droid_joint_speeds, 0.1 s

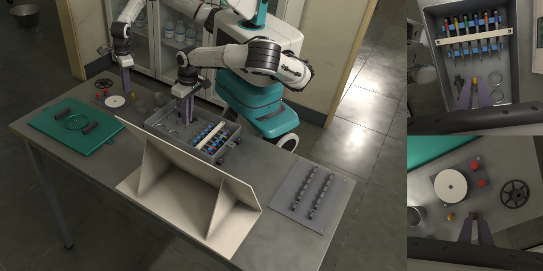R joints 120 52 -125 103 -75 77 -130, 459 -287 871, 0 0 -100, -11 -99 0, 13. L joints 126 17 -117 113 -62 66 15, 361 47 897, 0 0 -100, 91 41 0, 13. Torso joints 279. Base. Camera 893 914 1714, -43 -61 -66, -84 54 5

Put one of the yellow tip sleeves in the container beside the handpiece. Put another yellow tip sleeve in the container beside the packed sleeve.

[0.00, 0.00, 0.00, 0.00, 0.00, 0.00, 0.00, 1.00, -0.09, -0.03, -0.09, 0.03, -0.13, -0.11, 0.05, 1.00, 0.000, 0.000, 0.000, 0.00]
